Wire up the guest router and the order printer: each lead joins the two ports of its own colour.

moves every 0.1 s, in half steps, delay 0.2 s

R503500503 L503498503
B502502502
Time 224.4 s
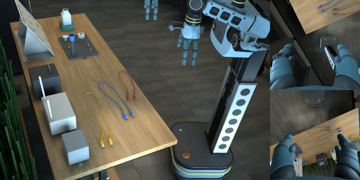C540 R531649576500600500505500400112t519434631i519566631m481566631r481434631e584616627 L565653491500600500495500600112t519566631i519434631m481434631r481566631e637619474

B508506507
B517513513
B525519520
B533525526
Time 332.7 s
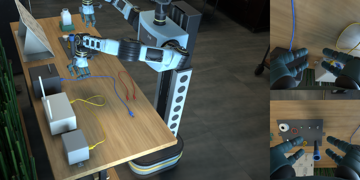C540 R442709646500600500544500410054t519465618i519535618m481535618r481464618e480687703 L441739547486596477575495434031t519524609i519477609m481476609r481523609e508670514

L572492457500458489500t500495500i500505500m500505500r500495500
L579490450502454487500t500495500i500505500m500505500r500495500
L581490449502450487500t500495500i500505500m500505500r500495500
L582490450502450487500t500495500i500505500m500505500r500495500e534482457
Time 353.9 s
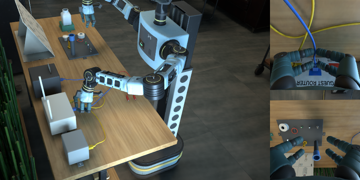C540 R442709646500600500544500410054t519465618i519535618m481535618r481464618e480687703 L450755501469594485544500410007t519512608i519489608m481489608r481513608e536691478

L516432520504490499500t500502500m500496500r500504500e503468500
L527428538507478496500i500499500r500500499
L538442555511468495500i500502500m500501500r500498500
L545462568513460493500
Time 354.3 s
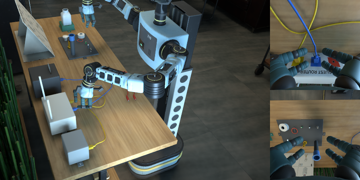C540 R442709646500600500544500410054t519465618i519535618m481535618r481464618e480687703 L451747502470594485547501412031t519523609i519475609m481477609r481523609e537688478

L549480575514458492500i500502500r500499500
L550488577514456492500
L551492578516456493500
L551494578516454493500
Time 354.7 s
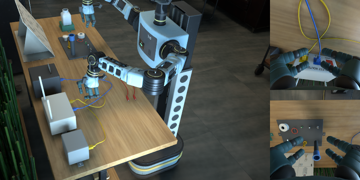C540 R442709646500600500544500410054t519465618i519535618m481535618r481464618e480687703 L458740513476596486565505424028t519522609i519478609m481478609r481521609e536684479

L551494578517454492500e481492512
L551494578517456492500
L551494578517456492500
L551494578517456492500
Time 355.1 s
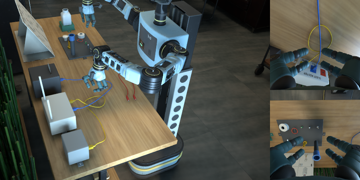C540 R442709646500600500544500410054t519465618i519535618m481535618r481464618e480687703 L466739526483598489582509444027t519522609i519478609m481478609r481521609e533684481

L551494578517456492500
L551494578516456493500
L551494578516456493500
L553494577516456493500
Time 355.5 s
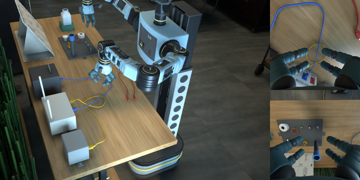C540 R442709646500600500544500410054t519465618i519535618m481535618r481464618e480687703 L474738540489599495594509467027t519522609i519478609m481478609r481521609e530683483

L551494575517456492500
L551494575517456492500e478496518
L551494575517456492500
L550492574516456493500
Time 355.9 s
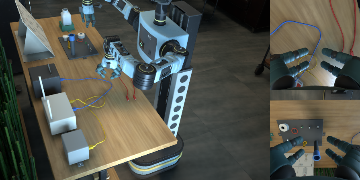C540 R442709646500600500544500410054t519465618i519535618m481535618r481464618e480687703 L482737553493600501599507492027t519522609i519478609m481478609r481521609e526683486

L546494569516460493500
L542494562514464495500
L534496548511472495500
L526496533509480497500
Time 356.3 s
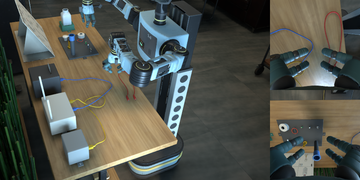C540 R442709646500600500544500410054t519465618i519535618m481535618r481464618e481687703 L490736565495600508599503517027t519522609i519478609m481478609r481521609e522683489

L516498520506488497500
hold
hold
hold
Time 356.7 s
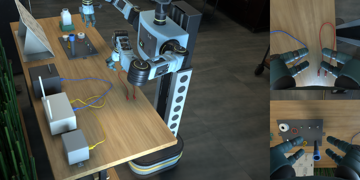C540 R442709646500600500544500410054t519465618i519535618m481535618r481464618e480687703 L494736571496599512596500528027t519522609i519478609m481478609r481521609e520683491

hold
B500504500
B500516500
B500532500
B500545500
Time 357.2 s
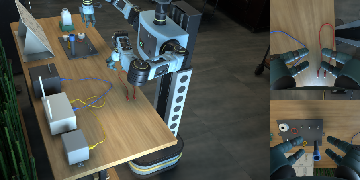C540 R442709646500600500544500410054t519465618i519535618m481535618r481464618e481687703 L494736571497599512596500529027t519522609i519478609m481478609r481521609e520683491

B500551500
B500550500
B500543500
B500530500
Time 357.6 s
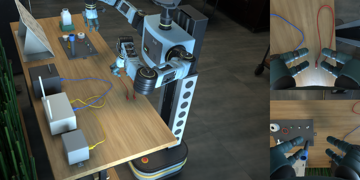C540 R451709629500600500544500410054t519465618i519535618m481535618r481464618e488687687 L502736554496599513596500529027t519522609i519478609m481478609r481521609e528683474

B500513500
hold
hold
B500501500
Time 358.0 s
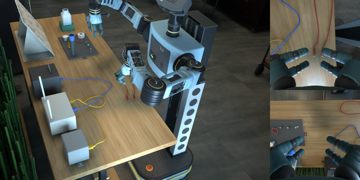C540 R457709616500600501544501410054t519465618i519535618m481535618r481464618e495687675 L509736541496599513596500529027t519522609i519478609m481478609r481521609e534683463

hold
hold
hold
hold
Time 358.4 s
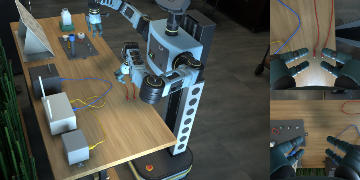C540 R456709618500600500544500410054t519465618i519535618m481535618r481464618e494687675 L508736543497599512596500528027t519522609i519478609m481478609r481521609e534683463

hold
hold
hold
L503518497
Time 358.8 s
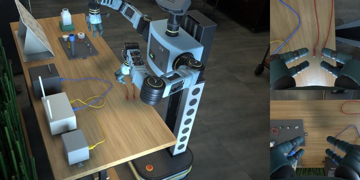C540 R456709618500600500544500410054t519465618i519535618m481535618r481464618e495687675 L508736542497599512596500529027t519522609i519478609m481478609r481521609e534683463

L500538500
L499560501
L499574501
L499580501
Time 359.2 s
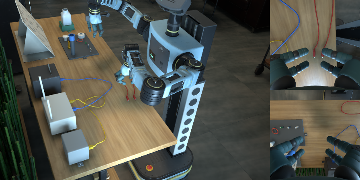C540 R456709617500600500544500410054t519465618i519535618m481535618r481464618e495687675 L508738542496599513596500529027t519522609i519478609m481478609r481521609e534684463

L500582500
L500572500
L501562499
L503546500
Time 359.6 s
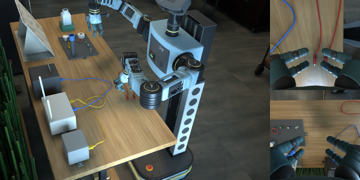C540 R456709617500600500544500410054t519465618i519535618m481535618r481464618e495687675 L507751543497599512596499529027t519522609i519478609m481478609r481521609e533691463

L503532500
L503518500
hold
hold
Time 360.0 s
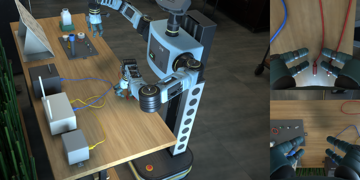C540 R456709617500600500544500410054t519465618i519535618m481535618r481464618e495687675 L507760543497599512596500528027t519522609i519478609m481478609r481521609e532695464

hold
L501504499501500501500
Lm500500502r500501502
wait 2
Lt500495500i500505500m500504501r500496501
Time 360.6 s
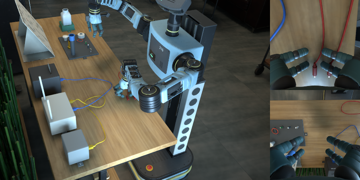C540 R456709617500600500544500410054t519465618i519535618m481535618r481464618e495687675 L507761543496599512596500528027t519522609i519478609m481479608r481521608e532695464

hold
Lt500495500i500505500m500504501
Lt500495500i500505500m500504501r500496501
Lt500495500i500505500m500504501r500496501
Lt500495500i500505500m500504501r500496501
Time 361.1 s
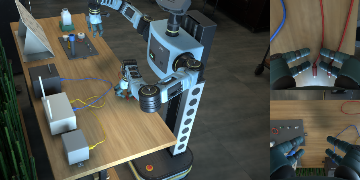C540 R456709617500600500544500410054t519465618i519535618m481535618r481464618e495687675 L507761543496599512596501528019t519517609i519482609m481482608r481518608e532695464

Lt500495500i500505500m500504501r500496501
Lt500495500i500505500m500504502r500496502
Lt500495500i500505500
Lt500495500i500505500m500504502r500497502
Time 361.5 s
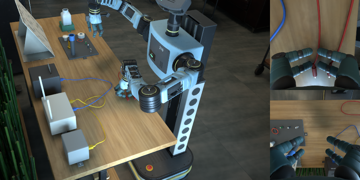C540 R456709617500600500544500410054t519465618i519535618m481535618r481464618e495687675 L507761543496599512596500528007t519512609i519488609m481487608r481513608e532695464

Lt500495500i500505500m500499501r500496501
Lt500495500i500505500m500498501r500496501
Lt500494500i500506500r500501501
Lt500495499i500506499
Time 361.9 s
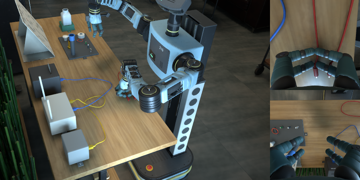C540 R456709617500600500544500410054t519465618i519535618m481535618r481464618e495687675 L507761543496599512596500528000t519506610i519493610m481490608r481509608e532695464

L501500499t500498498i500503498m500500501r500500501
L501494499t500491492i500513488m500510494r500490493
L501488499t500486485i500521477m500518484r500481484e499486501
L501480499t500482481i500524470m500522477r500478476e499482501
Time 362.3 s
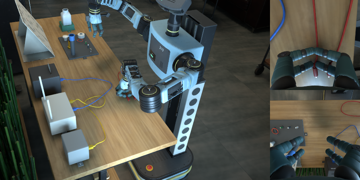C540 R456709617500600500544500410054t519465618i519535618m481535618r481464618e494687675 L507761543496599512596500528000t519505611i519493612m481489608r481509608e533695464

L503474500t500484483i500523473m500520480r500480479e499482501
L503472500t500485485i500523474m500518482r500481480
L503476500t500485485
Li500523473m500519481r500481479
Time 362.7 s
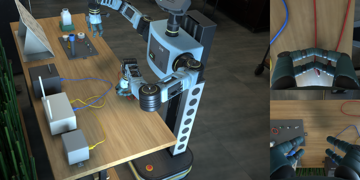C540 R456709617500600500544500410054t519465618i519535618m481535618r481464618e494687675 L507758543496599513596500528000t519503608i519494610m481493606r481505607e532693464

Lt500484484i500523472r500481478
hold
hold
hold
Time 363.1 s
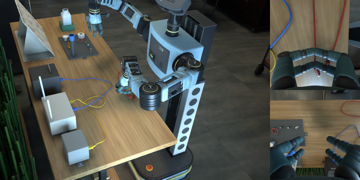C540 R456709617500600500544500410054t519465618i519535618m481535618r481464618e494687675 L507755543496599513596500528000t519503608i519494610m481493606r481505607e533692463

hold
hold
hold
hold
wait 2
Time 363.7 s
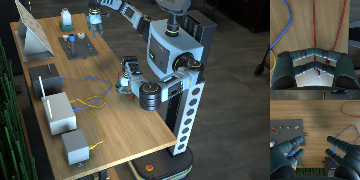C540 R456709617500600500544500410054t519465618i519535618m481535618r481464618e495687675 L507755543496599513596500528000t519503608i519494610m481493606r481505607e533692463

hold
hold
hold
hold
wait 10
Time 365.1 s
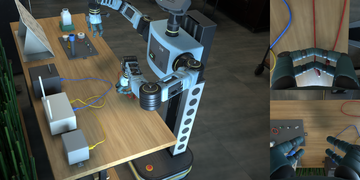C540 R456709617500600500544500410054t519465618i519535618m481535618r481464618e495687675 L507755543496599513596500528000t519503608i519494610m481493606r481505607e533692463

Lm500519480
hold
hold
hold
hold
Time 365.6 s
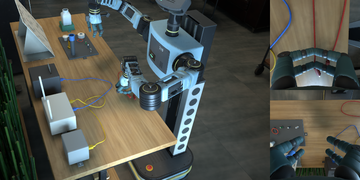C540 R456709617500600500544500410054t519465618i519535618m481535618r481464618e495687675 L507755543496599513596500528000t519503608i519494610m481493607r481505607e533692463

hold
hold
hold
hold
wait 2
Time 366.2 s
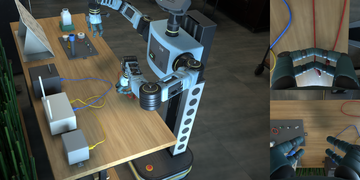C540 R456709617500600500544500410054t519465618i519535618m481535618r481464618e495687675 L507755543496599513596500528000t519503608i519494610m481493607r481505607e533692463

hold
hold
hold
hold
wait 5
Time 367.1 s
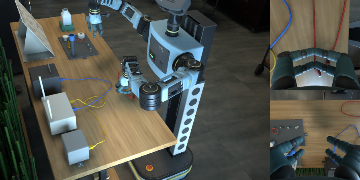C540 R456709617500600500544500410054t519465618i519535618m481535618r481464618e495687675 L507755543496599513596500528000t519503608i519494610m481493607r481505607e533692463

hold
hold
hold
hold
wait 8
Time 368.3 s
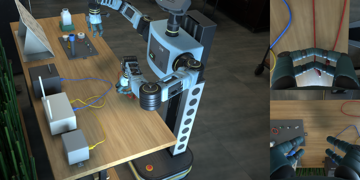C540 R456709617500600500544500410054t519465618i519535618m481535618r481464618e495687675 L507755543496599513596500528000t519503608i519494610m481493607r481505607e533692463

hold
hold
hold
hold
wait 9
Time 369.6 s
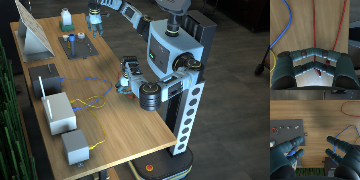C540 R456709617500600500544500410054t519465618i519535618m481535618r481464618e495687675 L507755543496599513596500528000t519503608i519494610m481493607r481505607e533692463

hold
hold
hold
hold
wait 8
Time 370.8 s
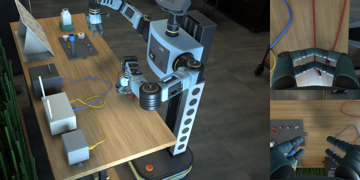C540 R456709617500600500544500410054t519465618i519535618m481535618r481464618e495687675 L507755543496599513596500528000t519503608i519494610m481493607r481505607e533692463

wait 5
Lr500481479
hold
hold
hold
hold
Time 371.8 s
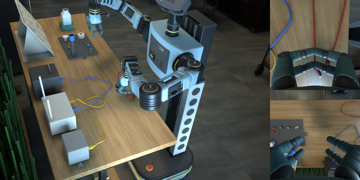C540 R456709617500600500544500410054t519465618i519535618m481535618r481464618e495687675 L507755543496599513596500528000t519503608i519494610m481493607r481505607e533692463

hold
hold
hold
hold
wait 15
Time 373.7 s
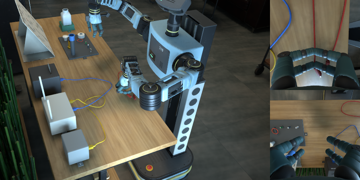C540 R456709617500600500544500410054t519465618i519535618m481535618r481464618e495687675 L507755543496599513596500528000t519503608i519494610m481493607r481505607e533692463

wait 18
L500478494500504500500
L496460490500510500500
L491456478500522500500
L485466470501532501500
L480480461501540501500
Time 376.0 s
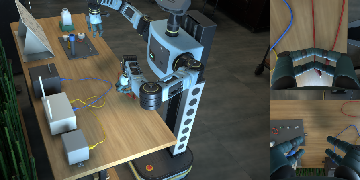C540 R456709617500600500544500410054t519465618i519535618m481535618r481464618e495687675 L507753542496599513596500526000t519503608i519494610m481493607r481505607e533691463

L476488457500546503500
L474492455500548503500
L476494457500548503500
L476494457500548500500
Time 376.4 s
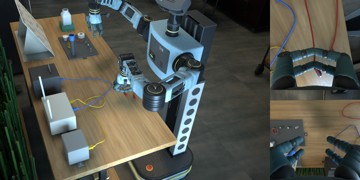C540 R456709617500600500544500410054t519465618i519535618m481535618r481464618e495687675 L503748537498599514600501506000t519503608i519494610m481493607r481505607e536689460

L477496455499548501500
L476496454500548503500
L476496454500548503500
L476494454500548503500e509494495
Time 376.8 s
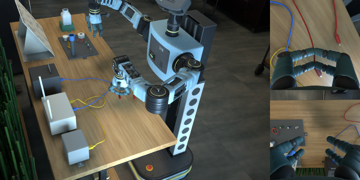C540 R456709617500600500544500410054t519465618i519535618m481535618r481464618e495687675 L499747529501599514598502479000t519503608i519494610m481493607r481505607e539690457

L474494455500548503500
L476494457501548501500
L476496457501548501500
L477496455499548501500
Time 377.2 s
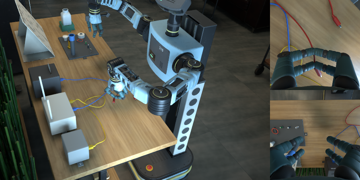C540 R456709617500600500544500410054t519465618i519535618m481535618r481464618e495687675 L495747522504599514588503453000t519503608i519494610m481493607r481505607e541690455

L477496455500548503500
L476494454500548503500
L474494455500548503500
L476494457500550503500
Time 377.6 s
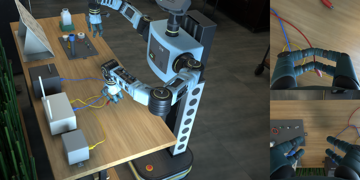C540 R456709617500600500544500410054t519465618i519535618m481535618r481464618e495687675 L490746515507599513572504431000t519503608i519494610m481493607r481505607e542690455

L476494457500550503500
L476496457500548503500
L477496455499548501500e496490504
L477496455499548501500e493494504
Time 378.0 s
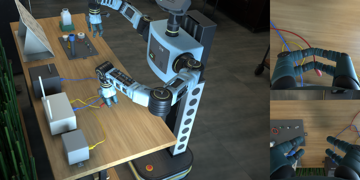C540 R456709617500600500544500410054t519465618i519535618m481535618r481464618e495687675 L486745508509599511550505413000t519503608i519494610m481493607r481505607e542690455

L476496454500548503500e493496507
L470502454500548503500e488502508
L466512452500546503500e484506512
L456528456499536501500e477508519
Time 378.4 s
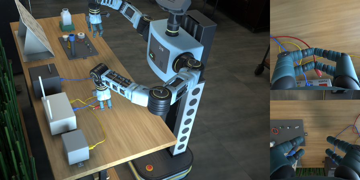C540 R456709617500600500544500410054t519465618i519535618m481535618r481464618e495687675 L482745500511599508524506403000t519503608i519494610m481493607r481505607e541690456

L452544460499522501500
L450540467
L457526475
L472510485
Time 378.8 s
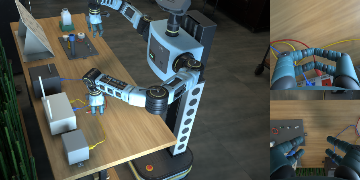C540 R456709617500600500544500410054t519465618i519535618m481535618r481464618e495687675 L475748493512599506503506400000t519503608i519494610m481493607r481505607e538691458

L487502493
L497500497
hold
hold
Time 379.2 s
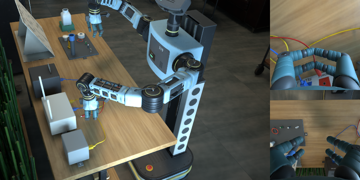C540 R456709617500600500544500410054t519465618i519535618m481535618r481464618e495687675 L469752490512599506501506400000t519503608i519494610m481493607r481505607e535692461

hold
hold
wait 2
L493500496500500503500
L485502492498500504500
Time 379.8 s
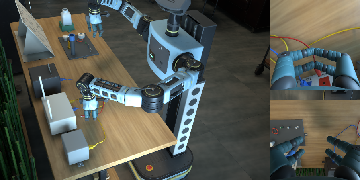C540 R456709617500600500544500410054t519465618i519535618m481535618r481464618e495687675 L469752490512599506501505400000t519503608i519494610m481493607r481505607e535692461

L479502489498500504500
L480502491498500504500
L485500492
L489498494
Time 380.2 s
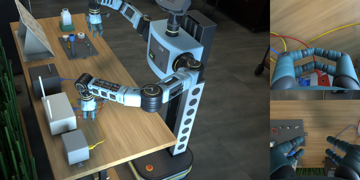C540 R456709617500600500544500410054t519465618i519535618m481535618r481464618e495687675 L466752489510599505501505400000t519503608i519494610m481493607r481505607e534693462

L493498496
hold
hold
hold
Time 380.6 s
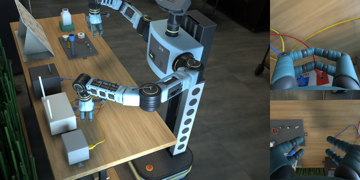C540 R456709617500600500544500410054t519465618i519535618m481535618r481464618e495687675 L464752488509599505501505400000t519503608i519494610m481493607r481505607e532693464

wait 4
L503498497
L502498496
L500498494
L497498494
L496500496500498500500
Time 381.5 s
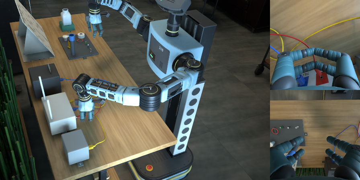C540 R456709617500600500544500410054t519465618i519535618m481535618r481464618e495687675 L463752487509599505501505400000t519503608i519494610m481493607r481505607e532693464

L494500497500490500500
L494500500500480500500
L494498503500468500500
L494498503501460501500
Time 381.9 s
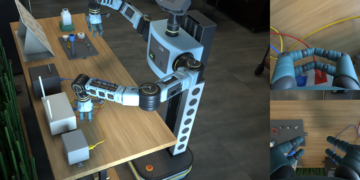C540 R456709617500600500544500410054t519465618i519535618m481535618r481464618e495687675 L462752487509599505504505400000t519503608i519494610m481493607r481505607e532693464

L494500503501456501500
L494500503500456500500
L493498501500458500500
L492498500500464500500e494494505
